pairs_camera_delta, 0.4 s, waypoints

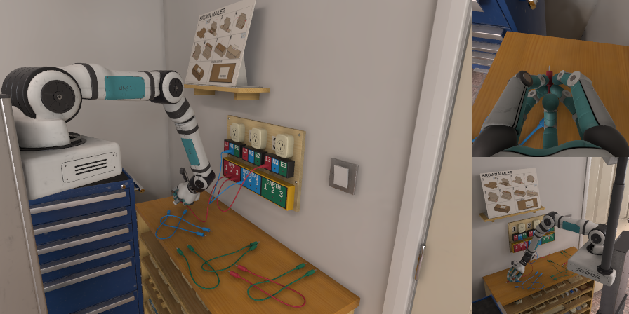R -258 199 1354, -53 46 71, 77 61 17, 15, tips 0 -18 147, 18 -6 147, 6 5 143, 12 -17 93, -9 -5 144. Camera 593, 2 -97 -26

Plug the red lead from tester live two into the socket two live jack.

position x=-73 y=-25 z=-56 rotation rx=-0.1 ry=+0.0 rz=+0.2 grip=-2 index index_x=+0 index_y=+0 index_z=+0 middle middle_x=-8 middle_y=-8 middle_z=-7 ring ring_x=+0 ring_y=+0 ring_z=+0 little little_x=+8 little_y=+6 little_z=-6
